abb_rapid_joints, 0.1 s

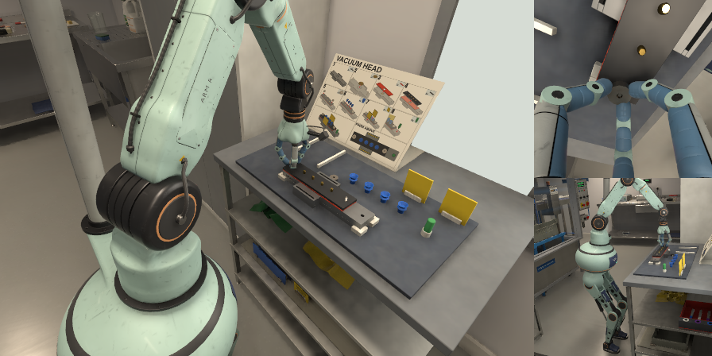R joints -19 26 109 -3 38 -153, 429 153 70, 0 1 -100, -100 9 0, 19, tips 0 -22 146, 13 8 146, -13 8 146. Torso joints 282. Base. Camera -92 -391 597, 48 62 -62, 78 -62 -2
MoveAbsJ [-18.8,25.9,109.3,-3.4,37.7,-153.3], vmax, fine, tool0;
g_MoveTo 18.9;
Set_thumb [0.0,-21.9,145.8];
Set_index [12.7,8.2,145.6];
Set_middle [-12.9,8.2,145.8];
Set_torso [281.8];
Set_base [0.0,0.0,0.0];

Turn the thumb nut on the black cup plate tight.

MoveAbsJ [-19.0,25.8,109.3,-3.4,37.7,-136.3], vmax, fine, tool0;
g_MoveTo 3.7;
Set_thumb [0.0,-5.0,137.8];
Set_index [-6.8,-4.3,132.6];
Set_middle [6.5,-4.4,132.4];
